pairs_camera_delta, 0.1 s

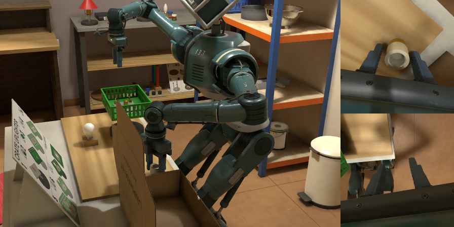R -235 -225 1927, -1 92 39, -44 -36 82, 44. L -48 188 1442, -1 92 40, 64 31 -71, 54. Base. Camera 1522, 0 -92 -39

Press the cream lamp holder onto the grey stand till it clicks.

L: position x=+0 y=+0 z=+0 grip=-27
